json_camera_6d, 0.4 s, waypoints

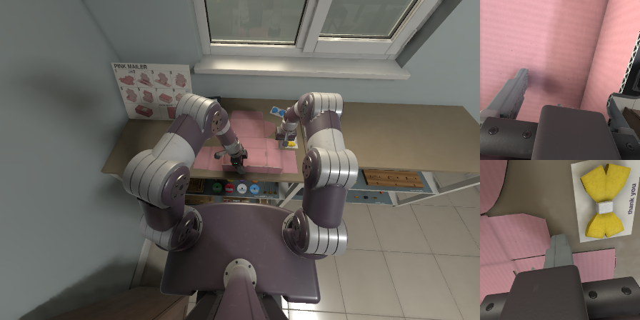R 229 -85 890, 0 48 88, 100 5 -3, 0. L 13 20 833, 26 46 85, -5 88 -47, 85. Base. Camera 751, 0 -49 -87
{"right": {"position": [0.229, -0.085, 0.890], "rotation": [0.056, -0.874, 0.483, 0.998, 0.049, -0.028], "gripper": 0.000}, "left": {"position": [0.013, 0.020, 0.833], "rotation": [0.963, -0.082, -0.256, -0.049, 0.883, -0.466], "gripper": 0.085}, "base": [0.000, 0.000, 0.000]}

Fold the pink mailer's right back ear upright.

{"right": {"position": [0.234, -0.090, 0.897], "rotation": [0.056, -0.873, 0.484, 0.998, 0.049, -0.028], "gripper": 0.000}, "left": {"position": [0.012, 0.029, 0.843], "rotation": [0.963, -0.085, -0.254, -0.050, 0.874, -0.483], "gripper": 0.085}, "base": [0.000, 0.000, 0.000]}
